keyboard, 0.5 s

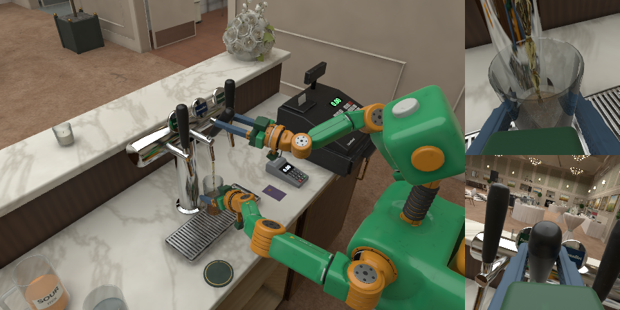R -23 506 805, -89 -5 46, 46 -16 87, 32. L -66 835 848, -51 49 70, 81 1 58, 63. Camera 959, 0 62 79, 100 -1 0

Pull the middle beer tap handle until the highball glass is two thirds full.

R> x32 L> x10
